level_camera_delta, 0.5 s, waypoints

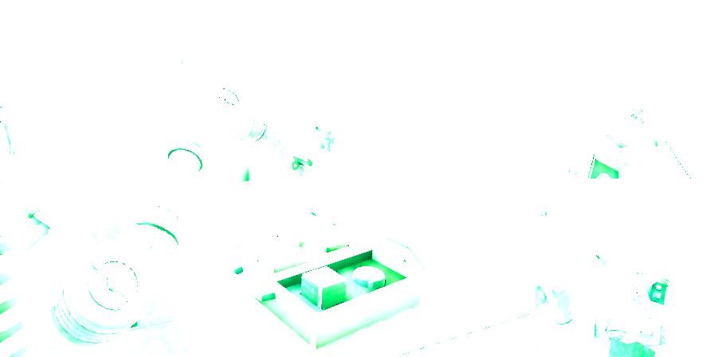R 82 233 853, 49 81 32, 68 -58 45, 51, tips 15 13 125, 21 80 126, 4 80 126, -12 80 122, -27 82 109. Base. Camera 495, 1 31 95, 100 -2 0

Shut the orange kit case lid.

R439582458500500500498t500502500i500501500m500500500r500500500l500500500 B500500500
